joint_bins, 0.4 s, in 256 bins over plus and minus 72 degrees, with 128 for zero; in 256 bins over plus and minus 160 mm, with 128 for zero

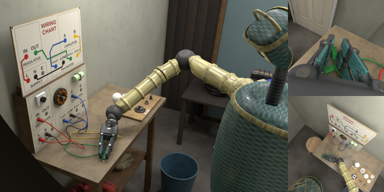R joints 96 29 59 96 -1 -44 71, 668 114 30, -37 85 -37, 92 39 0, 19. Torso joints 568. Camera 15 937 907, 43 -77 -48, -86 -51 5

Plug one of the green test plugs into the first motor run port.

128 128 128 129 128 129 128 23 128
